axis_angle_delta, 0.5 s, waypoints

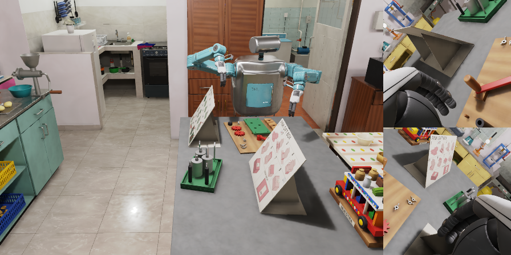R 493 -329 318, 0 0 -100, 100 0 0, 27, tips 15 26 124, 24 68 126, 7 68 125. L 682 71 188, 0 0 -100, -92 38 0, 30, tips 15 -24 125, 24 -69 125, 7 -69 125. Base. Camera 2365 -547 854, -91 1 -41, 1 100 -1

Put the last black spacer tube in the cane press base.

right position: 0.0 0.0 0.0; gripper: 2.7; thumb: 0.0 0.1 0.0; index: 0.0 0.0 0.0; middle: 0.0 0.0 0.0
left position: 1.0 -1.5 -7.4; rotation: -0.03 -0.25 -0.97 1.6; gripper: 3.0; thumb: 0.0 0.0 0.0; index: 0.0 0.0 0.0; middle: 0.0 0.0 0.0
base: 0.0 0.0 0.0
